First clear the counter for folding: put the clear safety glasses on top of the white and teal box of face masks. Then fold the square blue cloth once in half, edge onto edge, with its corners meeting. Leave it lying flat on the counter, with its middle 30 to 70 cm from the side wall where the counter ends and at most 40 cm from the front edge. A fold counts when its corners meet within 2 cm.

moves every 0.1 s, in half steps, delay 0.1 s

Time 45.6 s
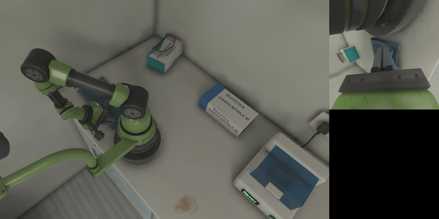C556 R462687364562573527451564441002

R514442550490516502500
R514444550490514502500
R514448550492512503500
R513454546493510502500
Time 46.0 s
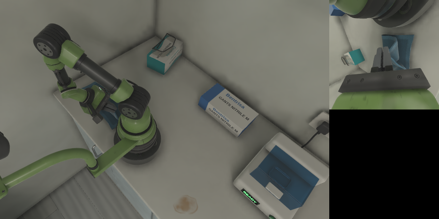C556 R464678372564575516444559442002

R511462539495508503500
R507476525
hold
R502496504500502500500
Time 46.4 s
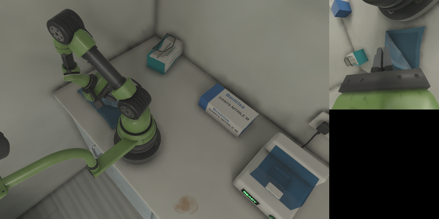C556 R466671378563577510441556442002

hold
hold
hold
hold
R498512487501500499500
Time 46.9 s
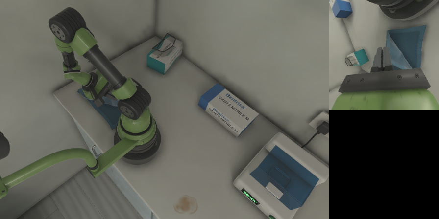C556 R466671379563577509440556443002

R496526475503500497500
R494538462504500496500
R492544455507500495500
R492548452507498495500
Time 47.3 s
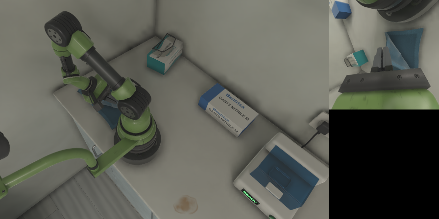C556 R465674376565576510441558443002

R492552452508496497500
R493554454508494499500
R494554455507494501500
R494554455509492502500
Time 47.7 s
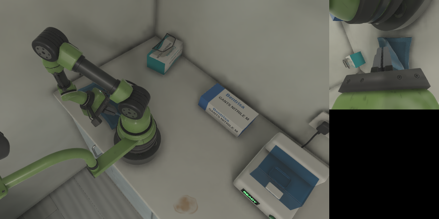C556 R464682368566574515444562445002

R495554458509490502500
R495548463507490504500
R497540470507492504500
R498526482
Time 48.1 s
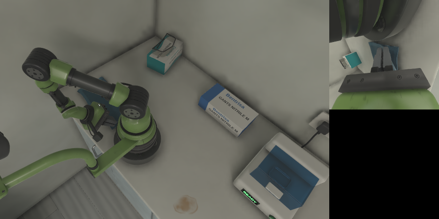C556 R463691361564573522446564445002

R498514490
hold
hold
hold
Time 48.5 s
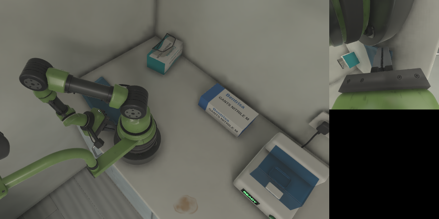C556 R462694359563574525447564445002

R500506497
R500510494
R501508496
R504500501500500500520
R504494504
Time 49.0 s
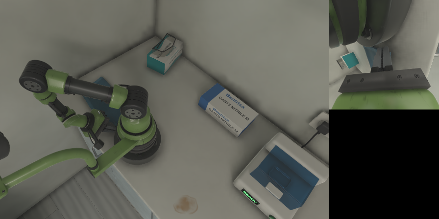C556 R462695358563574525447564445002

R503492503
R494492495
R485492487
R475482483
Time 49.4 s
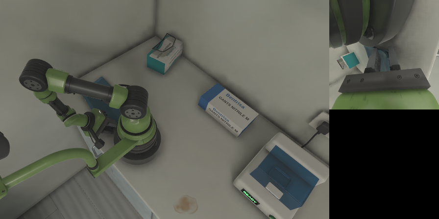C556 R463694358563574525447564445022

R468472485497498500500
R463464502489494501500
R462464522477486501510
R462472546462474504500
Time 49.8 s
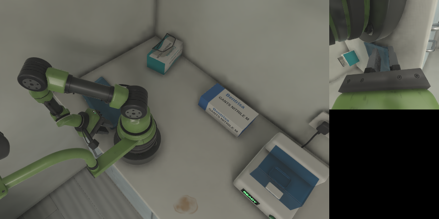C556 R458690356563574524447563443022

R462480560449464506519
R466488574442456508500
R471494581441448512521
R477498589443442516500
